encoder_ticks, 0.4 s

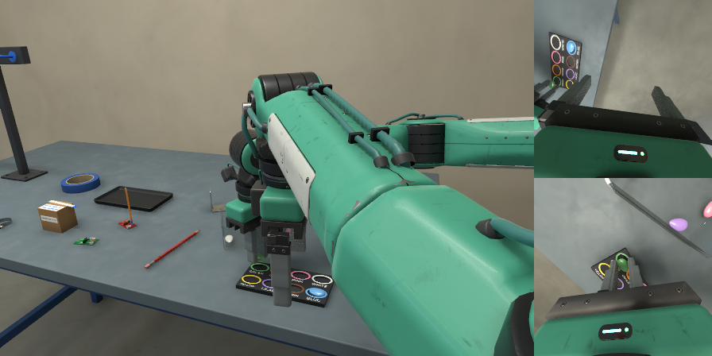R joints 80 28 -74 66 78 -95 -115, 744 -217 37, 1 1 -100, -49 -87 -2, 18. L joints 97 13 -85 78 95 -98 65, 637 -2 162, 0 0 -100, 0 100 0, 110. Torso joints 563. Camera 559 426 454, 22 -91 -36, -97 -23 -4
2957,2366,1201,2798,2932,966,745,18,3151,2201,1080,2937,3130,936,2792,110,563

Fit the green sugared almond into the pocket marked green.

2953,2362,1201,2792,2932,967,748,17,3151,2201,1080,2936,3130,936,2792,110,563
